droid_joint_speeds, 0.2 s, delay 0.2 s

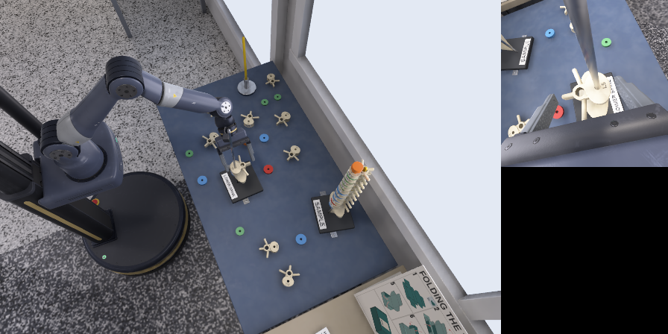R joints 6 58 69 -52 57 112, 609 -205 169, 4 -67 -74, -100 -7 0, 95. Torso joints 535. Base. Camera 495 -739 1287, 12 41 -91, 94 -34 -3

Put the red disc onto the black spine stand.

[0.12, -0.56, 0.72, 0.10, -0.91, -0.95, 0.14, 0.000, 0.000, 0.000, 0.00]
